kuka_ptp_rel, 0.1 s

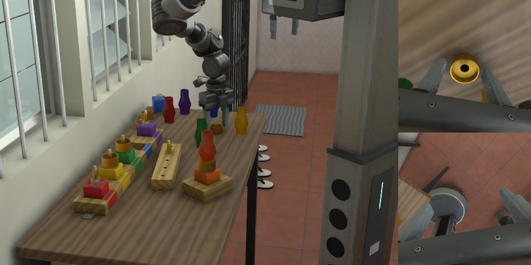R joints 91 46 -111 96 -70 -1 139, 515 -367 1057, 0 0 -100, 0 -100 0, 110. L joints 59 8 -110 78 -59 -24 -29, 411 77 826, -1 0 -100, -14 -99 0, 60. Torso joints 945. Base. Camera -908 1288 1511, 70 -61 -37, -65 -76 -1

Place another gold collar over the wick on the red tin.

L: PTP_REL {A1 -0.21, A2 0.02, A3 -0.13, A4 -0.12, A5 0.40, A6 -0.27, A7 -0.21}
L: GRIP(36.8)
